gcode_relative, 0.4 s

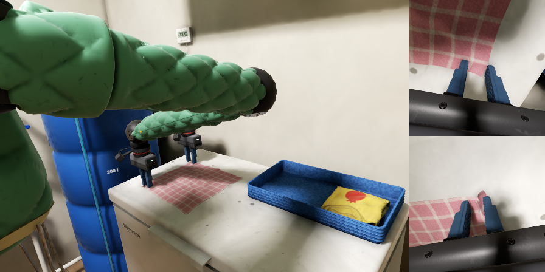R 567 232 19, 0 0 -100, 0 100 0, 21. L 819 249 19, 0 0 -100, 0 100 0, 28. Base. Camera 54 -635 504, 66 68 -31, 69 -72 -10

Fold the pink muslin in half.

T1 G91 G1 X-0.1 Y-0.4 Z-1.0
T2 G91 G1 X-0.4 Y-1.6 Z-0.8
